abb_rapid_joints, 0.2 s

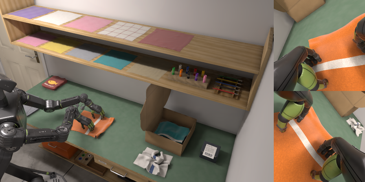R joints 66 -6 -91 69 30 -91 101, 519 82 17, 1 -2 -100, 92 -40 2, 53, tips 15 13 124, 21 79 125, 4 82 125, -12 78 122, -27 80 109. L joints 40 16 -20 71 36 -67 -14, 623 178 17, 1 -2 -100, -89 46 -2, 52, tips 15 -13 124, 21 -79 125, 4 -82 125, -13 -78 122, -28 -80 109. Torso joints 441. Base. Camera 430 -1365 1384, 27 77 -58, 94 -34 0
T_ROB_R: MoveAbsJ [66.3,-6.2,-90.7,68.6,30.0,-91.2,101.5], vmax, fine, tool0;
T_ROB_R: g_MoveTo 53.2;
T_ROB_R: Set_thumb [14.6,12.6,124.4];
T_ROB_R: Set_index [21.1,79.5,125.1];
T_ROB_R: Set_middle [3.7,82.2,125.3];
T_ROB_R: Set_ring [-12.3,77.6,121.6];
T_ROB_R: Set_little [-27.3,79.8,109.5];
T_ROB_L: MoveAbsJ [39.5,15.9,-20.0,70.7,35.5,-67.4,-14.5], vmax, fine, tool0;
T_ROB_L: g_MoveTo 52.3;
T_ROB_L: Set_thumb [14.9,-13.1,124.1];
T_ROB_L: Set_index [21.0,-79.2,125.0];
T_ROB_L: Set_middle [3.7,-81.7,125.0];
T_ROB_L: Set_ring [-12.8,-78.2,121.8];
T_ROB_L: Set_little [-28.0,-80.0,109.2];
Set_torso [440.5];
Set_base [0.0,0.0,0.0];

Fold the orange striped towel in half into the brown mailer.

T_ROB_R: MoveAbsJ [66.1,-6.2,-91.0,68.2,29.8,-90.9,101.5], vmax, fine, tool0;
T_ROB_R: g_MoveTo 24.3;
T_ROB_R: Set_thumb [16.6,34.6,121.4];
T_ROB_R: Set_index [21.1,69.5,124.1];
T_ROB_R: Set_middle [3.7,75.2,124.3];
T_ROB_R: Set_ring [-12.3,75.5,121.6];
T_ROB_R: Set_little [-27.3,77.8,109.5];
T_ROB_L: MoveAbsJ [39.4,15.8,-20.0,70.3,35.6,-66.9,-14.7], vmax, fine, tool0;
T_ROB_L: g_MoveTo 24.0;
T_ROB_L: Set_thumb [15.9,-35.1,121.1];
T_ROB_L: Set_index [21.0,-69.2,124.0];
T_ROB_L: Set_middle [3.7,-75.7,124.0];
T_ROB_L: Set_ring [-12.8,-75.2,121.8];
T_ROB_L: Set_little [-28.0,-77.0,109.2];
Set_base [0.1,0.0,0.0];
